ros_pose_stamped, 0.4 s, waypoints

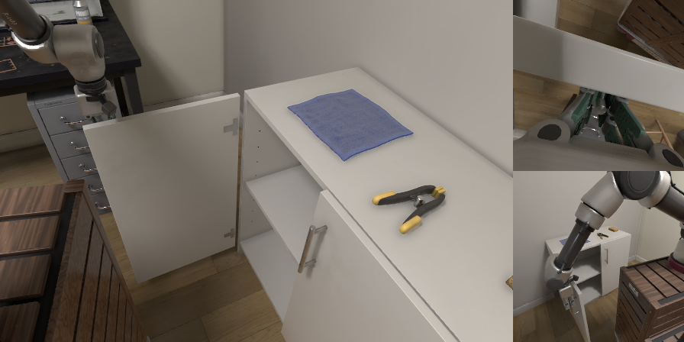R 360 548 716, 0 -2 -100, -97 -25 1, 11. Camera 559 -221 1303, 19 70 -69, 98 -21 6
pose: {position: {x: 0.3599, y: 0.5479, z: 0.7164}, orientation: {x: 0.790, y: -0.613, z: 0.004, w: 0.008}}
gripper: {position: 0.0113}

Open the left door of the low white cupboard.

pose: {position: {x: 0.3611, y: 0.5488, z: 0.7158}, orientation: {x: 0.794, y: -0.608, z: 0.001, w: 0.004}}
gripper: {position: 0.0380}
